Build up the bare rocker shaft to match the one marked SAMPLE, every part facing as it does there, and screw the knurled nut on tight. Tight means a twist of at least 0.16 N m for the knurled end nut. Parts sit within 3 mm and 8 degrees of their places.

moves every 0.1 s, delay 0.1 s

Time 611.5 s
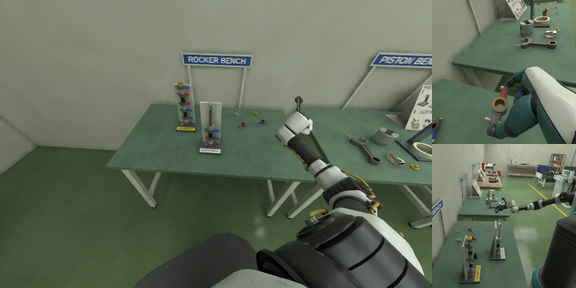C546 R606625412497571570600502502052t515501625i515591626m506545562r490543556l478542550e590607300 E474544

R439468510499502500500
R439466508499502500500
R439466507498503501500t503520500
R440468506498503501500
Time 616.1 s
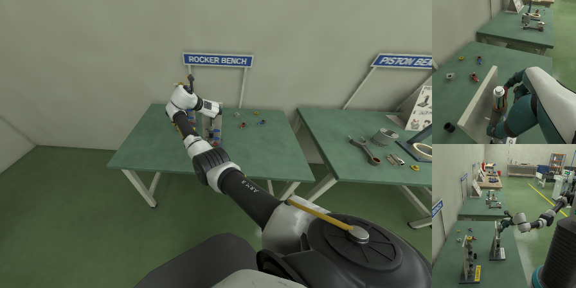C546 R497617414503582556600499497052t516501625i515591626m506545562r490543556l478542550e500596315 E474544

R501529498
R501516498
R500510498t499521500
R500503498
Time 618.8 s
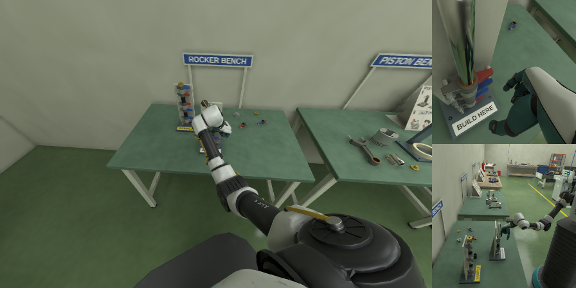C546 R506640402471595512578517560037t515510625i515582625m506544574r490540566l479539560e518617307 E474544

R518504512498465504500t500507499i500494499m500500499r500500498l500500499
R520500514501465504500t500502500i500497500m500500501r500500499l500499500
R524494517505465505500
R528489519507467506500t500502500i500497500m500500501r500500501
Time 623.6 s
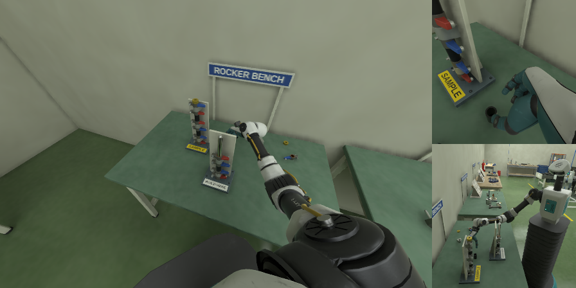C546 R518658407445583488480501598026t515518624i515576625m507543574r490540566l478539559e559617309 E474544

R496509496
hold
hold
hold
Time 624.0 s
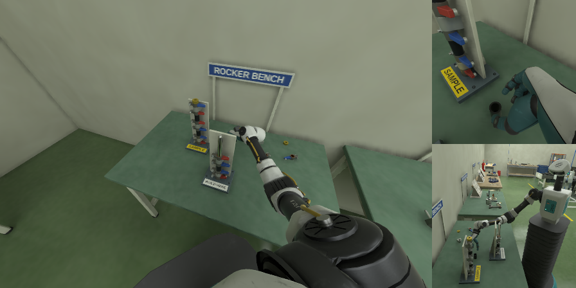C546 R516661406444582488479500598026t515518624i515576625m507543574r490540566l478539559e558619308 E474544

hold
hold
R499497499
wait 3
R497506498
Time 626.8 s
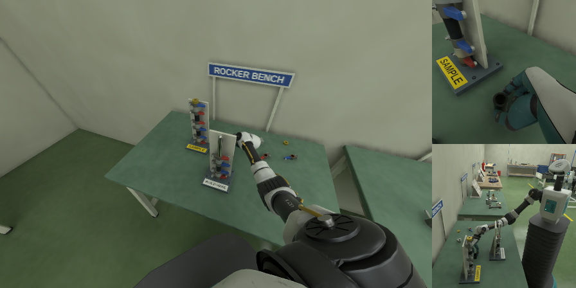C546 R513673405444582488479500598011t515528624i517564625m506544570r490540562l479540556e552619308 E474544

Rm500500497r500500497l500500498
Ri503479492m500500497r500500497l500500498
hold
R499497499m500500497r500501497l500501498
R499491499
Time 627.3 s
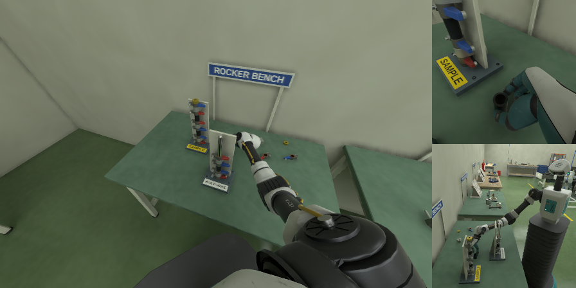C546 R513673405444582488479500598011t515528624i516564625m507544567r490540559l479540553e552619308 E474544

R499482499t503522493m500500497l500501498
R501471501500502500500m500501498r499501499
R501461504499504500500
R502450510497507499500
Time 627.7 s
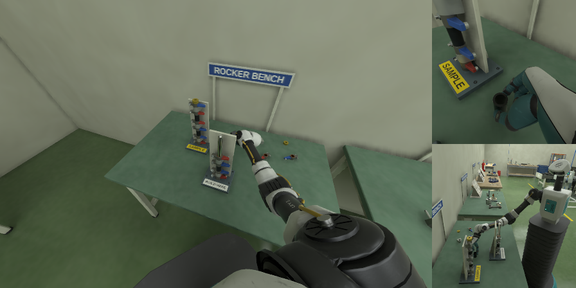C546 R513666406444582489481500598011t515528624i516564625m507544563r490541557l478541551e555620307 E474544

R503444514495511499500m500501499r500502499
R504440516494514499500
R505439515494516499500
R507439513495517498500
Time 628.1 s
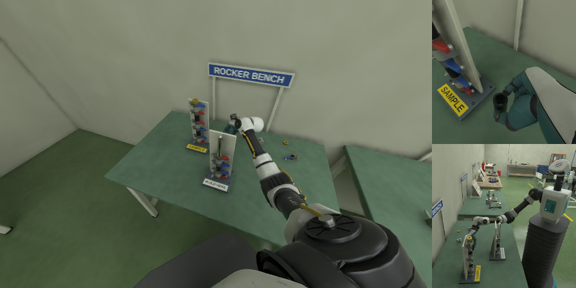C546 R515643412443582492498508600012t515528624i516564625m507545562r490543556l478541551e554615313 E474544

R508439511496519498500
R508440508496520499500
R507442506495520500500
R505449503495518499500
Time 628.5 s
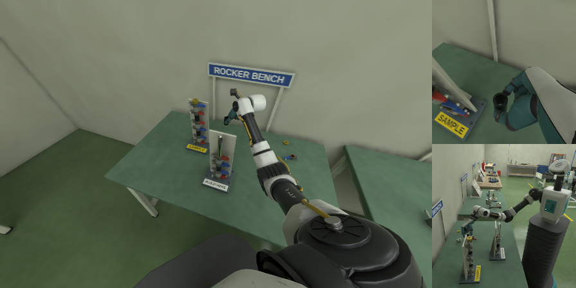C546 R518622417444583502522513597012t515528624i516564625m507545562r490543556l478541551e551610318 E474544

R503457500496515499500
R501471498497510499500
R500481497497506499500
R499490498
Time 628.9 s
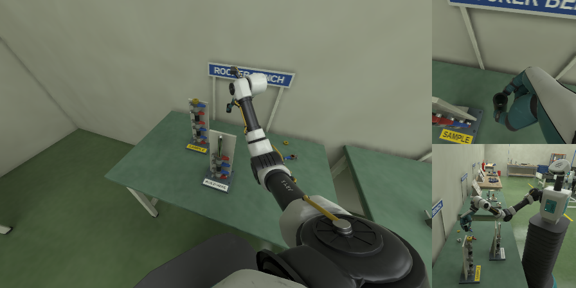C546 R520604418446584509543518588012t515528624i516564625m507545562r490543556l478541551e544603324 E474544

Rt504522493
hold
hold
hold
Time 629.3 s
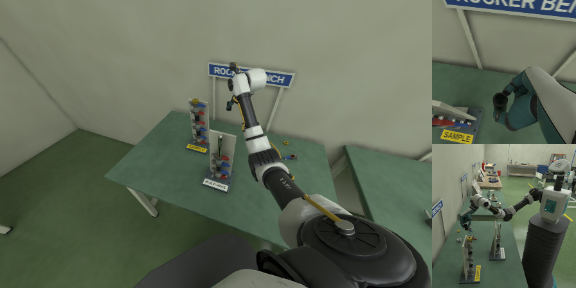C546 R520603418446584508544519587012t516528624i516563625m507545562r490543556l478541551e543602324 E474544

hold
R499498498
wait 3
B498502498
B493508494
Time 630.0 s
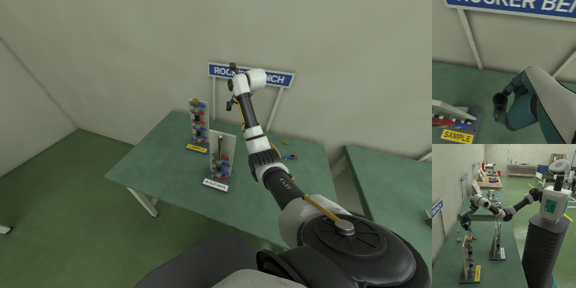C546 R520603418446584508544519588012t516528624i516563625m507545562r490543556l478541551e543602324 E474544

B485516487
B477525480
B470533473
B465539469
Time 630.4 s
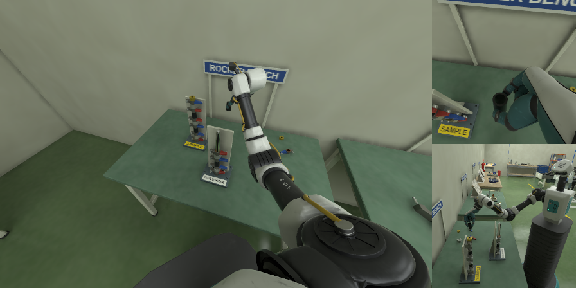C547 R519603417446584508544520588012t516528624i516563625m507545562r490543556l478541551e543602322 E474544

B462542466
B460544464
B460544464
B462543466
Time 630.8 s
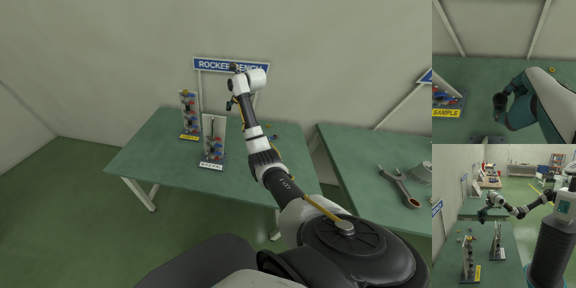C546 R520602418446584508544519588012t516528624i516563625m507545562r490543556l478541551e543602325 E474544

B465540468
B469534472
B475527478
B483518485
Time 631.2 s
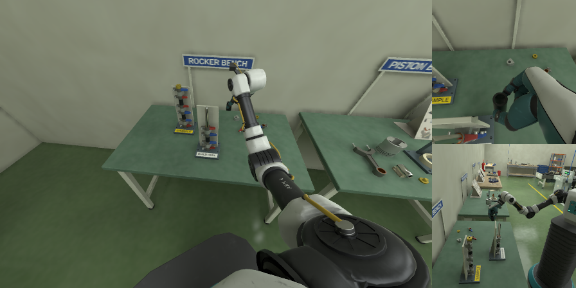C546 R520602419446584509544519588012t516528624i516563625m507545562r490543556l478541551e544602328 E474544

B491509492
hold
hold
hold
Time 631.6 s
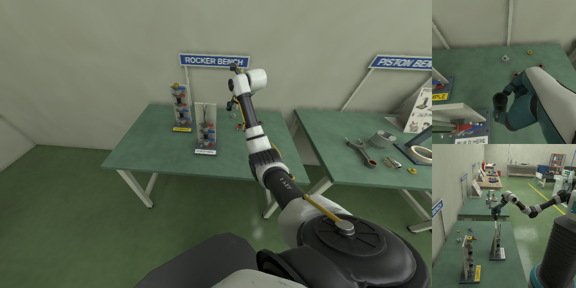C546 R520603419446584508544520588012t516528624i516563625m507545562r490543556l478541551e544602324 E474544

hold
hold
hold
hold
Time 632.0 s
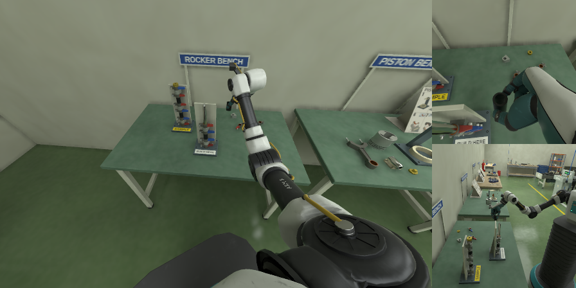C546 R520603418446584509544519588012t516528624i516563625m507545562r490543556l478541551e543602324 E474544

hold
hold
hold
R497496498499504500500
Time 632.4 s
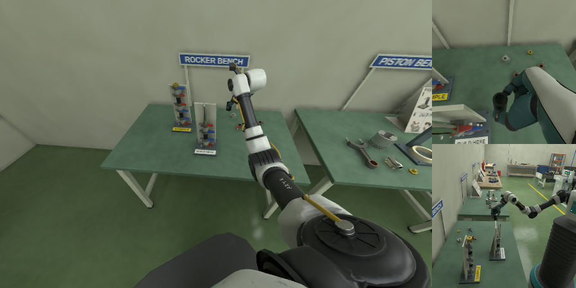C546 R520603418446584508544519588012t516528624i516563625m507545562r490543556l478541551e543602324 E474544

R493493497498509499500
R487488494497515498500
R481484490496520497500
R475480485495526496500
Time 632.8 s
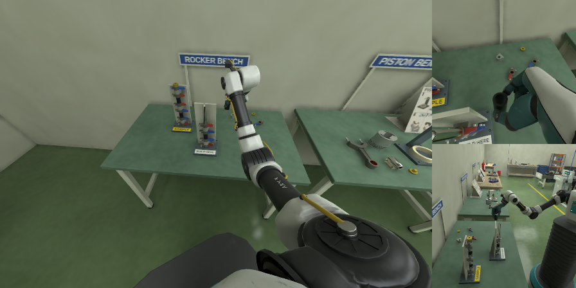C546 R517600417449585514558521579012t516528624i516563625m507545562r490543556l478541551e537601325 E474544

R471477482495531496500
R469478483496533495500
R469481487497534495500
R469486492501533493500
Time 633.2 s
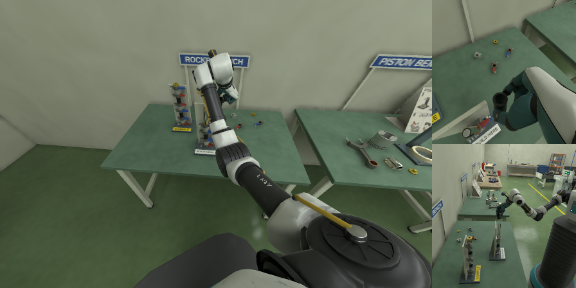C546 R506592412464589528586521546012t516528624i516563625m507545562r490543556l478541551e516595324 E474544

R469488496505530492500
R470490498508525491500
R473491499510521491500
R476494499510516492500
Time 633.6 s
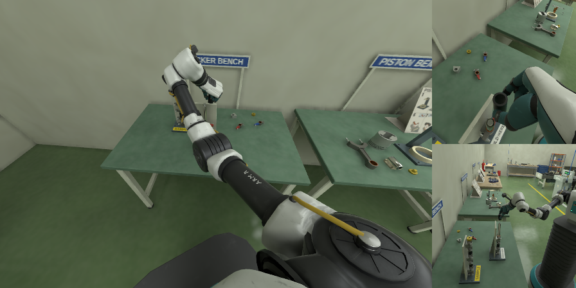C546 R494588411491588547600507505012t516528624i516563625m507545562r490543556l478541551e498581321 E474544

R480497499510511494500
R486500499508507496500
R491503499506504497500
hold
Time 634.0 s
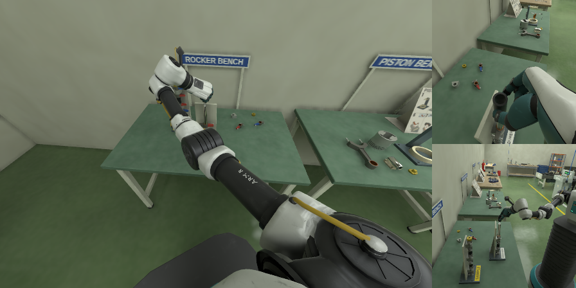C546 R489588412503583556600501494012t516528624i516563625m507545562r490543556l478541551e494577319 E474544

R498500498
R500498498
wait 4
R501498498
hold
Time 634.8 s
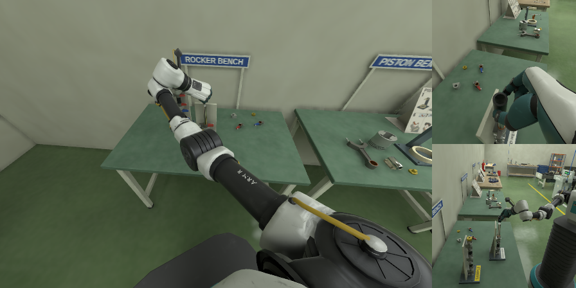C546 R488589412504582557600500493012t516528624i516563625m507545562r490543556l478541551e493578319 E474544

hold
hold
R499503498499500500500
R499508498498500500500
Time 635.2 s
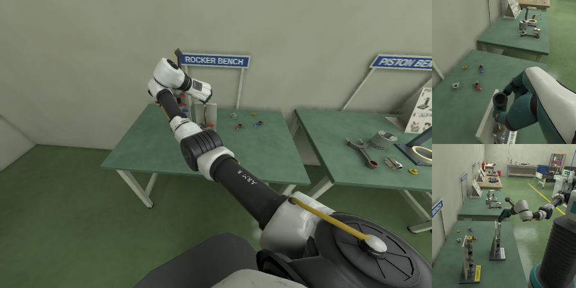C546 R488589412504582557600500493012t516528624i516563625m507545562r490543556l478541551e493578319 E474544

R500509498
R500506498
R500504498
R499503498
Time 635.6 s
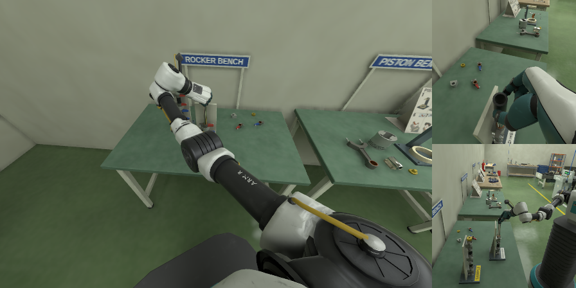C546 R488593412504583556600500493012t516528624i516563625m507545562r490543556l478541551e493579318 E474544

R499504498
R500504498
R500502498
hold
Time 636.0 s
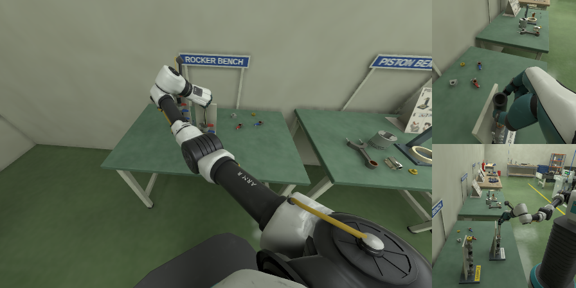C546 R488595412504583556600500493012t516528624i516563625m507545562r490543556l478541551e493580318 E474544

hold
hold
hold
R500505498
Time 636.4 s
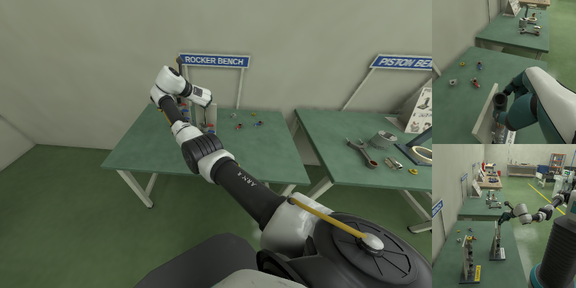C546 R488595412504583556600500493012t516528624i516563625m507545562r490543556l478541551e493581318 E474544

R500513498
R500525498
R500532498
R500539498
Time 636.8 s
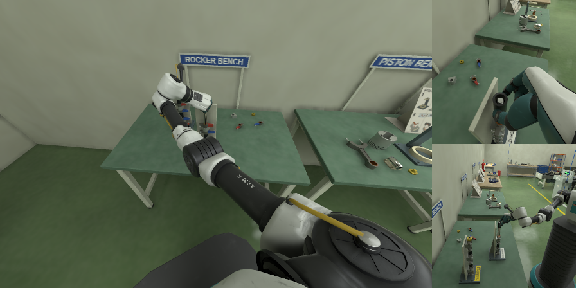C546 R488603412504583556600500493012t516528624i516563625m507545562r490543556l478541551e494583317 E474544

R499538499
R499531498
R500523498500500501500
R500514498
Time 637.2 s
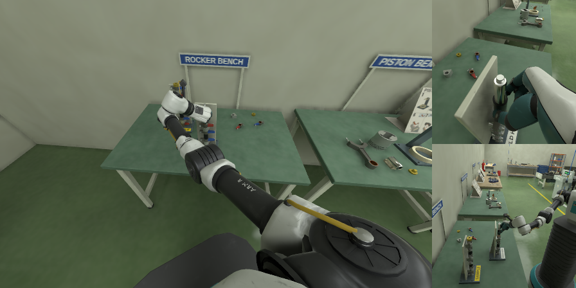C546 R488619412504583556600500493012t517528624i516564625m507545562r490543556l478541551e495590315 E474544

R500508498
hold
hold
hold
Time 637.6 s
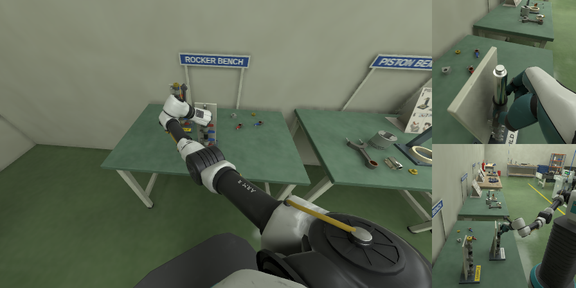C546 R488622412503583556600501493012t517528624i516563625m507545562r490543556l478541551e495590315 E474544

R500499499t501517495i501485495
Rt500506499i500495499
Rt500499500i500501500
Rt500497500i501503500
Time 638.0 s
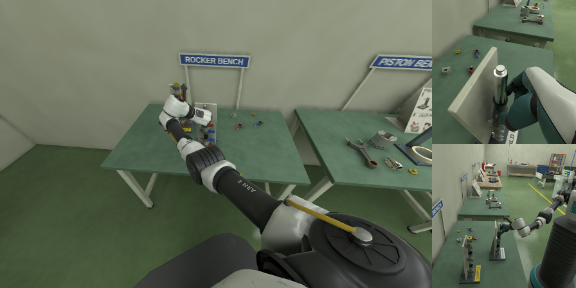C546 R488622412503583556600501493013t516527624i515564626m507545562r490543556l478541551e496590315 E474544

Rt500495500i501505500
Rt499492500i500509500m500499505r500498504l500500503
Rt499495500m500499506r500499503l500499503
Ri499504500m500500506r500498507l501498506
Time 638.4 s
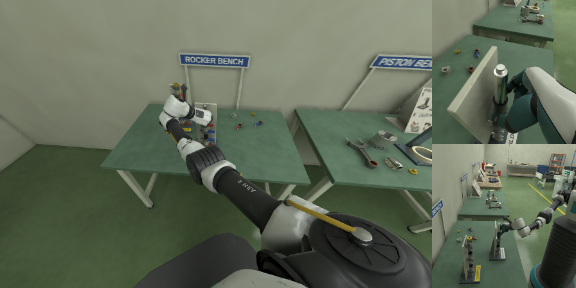C546 R488622412503583555600501493024t516519624i516573626m507544566r490542559l478541553e496590315 E474544

Rt499500500m500500506r500499504
R499498498m500499505r500500504l500500503
R499497497m500499504r500500502l500500502
R499493492r500500502l500500502
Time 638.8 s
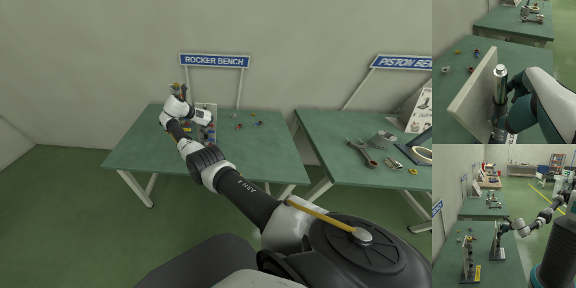C546 R488622412503583555600501493024t515519624i515574626m507544572r490541563l478540558e496590315 E474544

R499488485t500495500i500506500m500500501
R500484477499499499500t500483500i500518500r500500501
R505484474496497500500t500474500i500524500r500499501
R519496482487490500500t500478500i500519500m500500501
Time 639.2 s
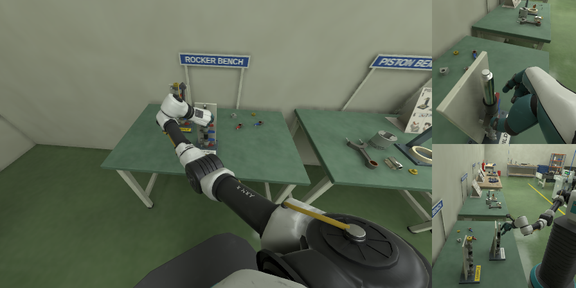C546 R488618405503584555600500494040t515509625i515586626m507544574r490541565l478539559e495596311 E474544

R533511494479483500500i500511499
R542520502477477500500
R542520503478474501500
R540517502480471501500
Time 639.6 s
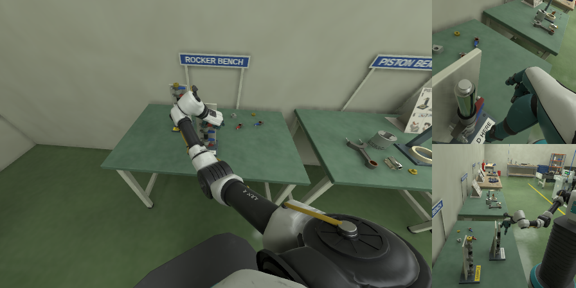C546 R501623402492595529598503520065t515492624i515602625m507544574r490540566l478539559e503604311 E474544

R537515501483470501500
R535513500486468501500
R535511500488467501500
R535510500490466500500
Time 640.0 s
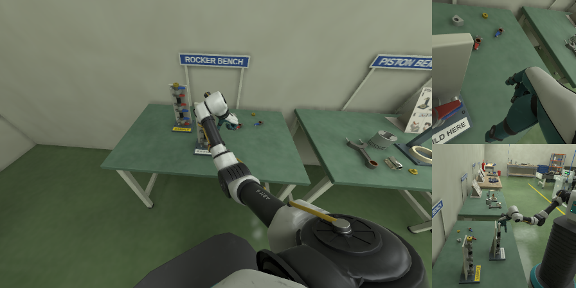C546 R519631402484599497576515563065t515492624i515602625m507544574r490540566l478539559e523611315 E474544

R533509499492467499500
R532508498494466499500
R532508498495465499500
R532508497496465498500
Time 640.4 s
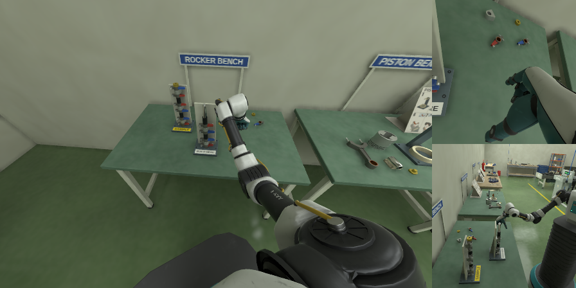C546 R532636402491598480538522590065t515492624i515602625m507544574r490540566l478539559e540614316 E474544

R532508495497465498500
R532509494499465499500
R532510493499465500500
R532511491499465500500
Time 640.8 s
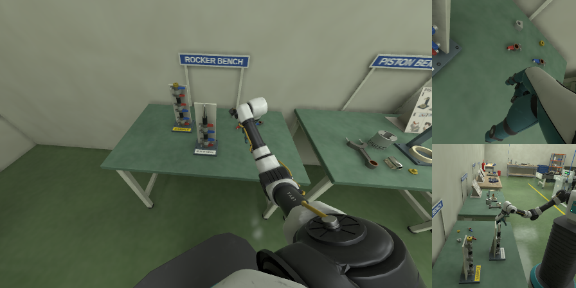C546 R546641400505597476490524596065t515492624i515602625m507544574r490540566l478539559e559613313 E474544

R532512490500466501500
R534514487501466502500
R537517484501465503500
R541520481502465504500
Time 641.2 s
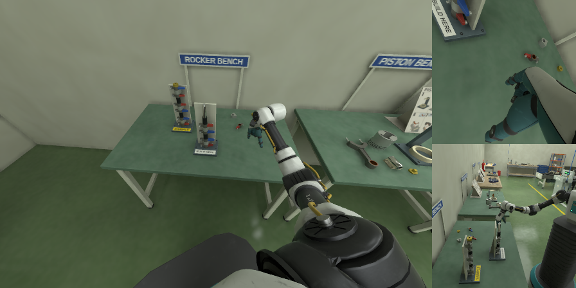C546 R559646396514597480450524583065t515492624i515602625m507544574r490540566l478539559e572610310 E474544

R543521478502467505500
R544521475503469505500
R543520473504470506500
R540518472506472506500
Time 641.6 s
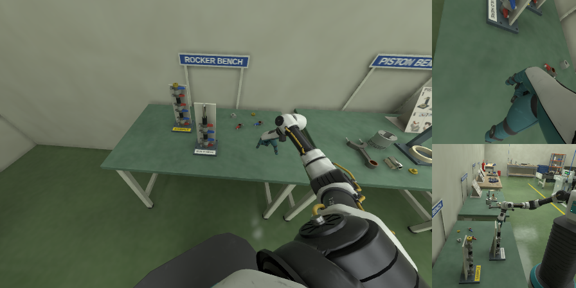C546 R576656388514598490416517552065t515492624i515602625m507544574r490540566l478539559e590602304 E474544

R539516471507473506500
R535514471508475506500
R531511473509476505500
R525507477509479504500
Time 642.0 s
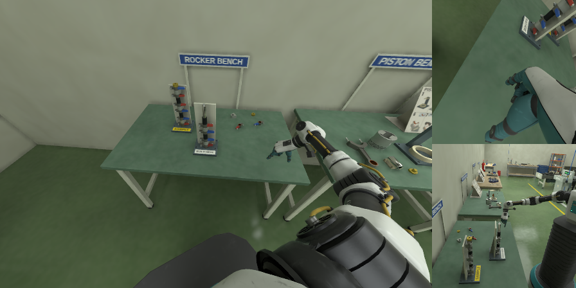C546 R593663377506600507401505514065t515492624i515602625m507544574r490540566l478539559e602592298 E474544

R518504481508482504500
R511502486506487503500
R506500490504492502500
R502499495502496501500
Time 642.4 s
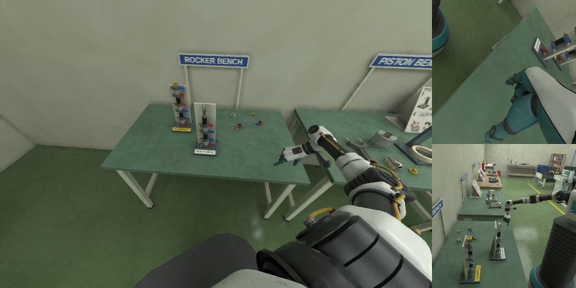C546 R599665372499599517400500495065t515492624i515602625m507544574r490540566l478539559e605589296 E474544

R500498497
hold
hold
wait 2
R498498499
